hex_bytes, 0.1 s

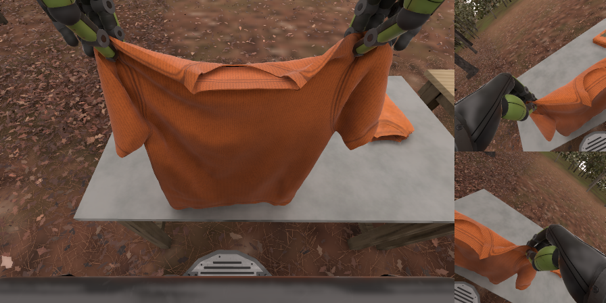R 156 117 222, -14 99 4, -5 -5 100, 0, tips 18 53 119, 22 62 127, 3 52 124, -13 49 122, -27 51 109. L -133 113 226, 15 99 4, -7 5 -100, 0, tips 15 -42 123, 22 -51 126, 3 -47 125, -13 -47 122, -27 -49 109. Base. Head 0 55. Camera 573, 0 82 57, 100 0 0

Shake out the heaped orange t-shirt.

7F97EE838800800800FFF8008008008008008008008008008008008008008008007FA80F83C800800800FFF800800800800800800800800800800800800800800800800800800800800
